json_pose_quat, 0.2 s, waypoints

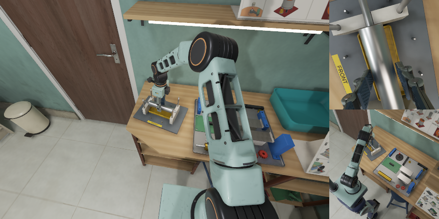R 566 249 78, 0 0 -100, 96 -28 0, 46. Base. Camera -4 146 737, 63 9 -77, 14 -99 0
{"arm": {"position": [0.566, 0.249, 0.078], "rotation": [0.001, 0.799, 0.602, 0.002], "gripper": 0.046}, "base": [0.000, 0.000, 0.000]}

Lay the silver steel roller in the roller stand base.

{"arm": {"rotation": [0.000, 0.798, 0.602, 0.003], "gripper": 0.049}}
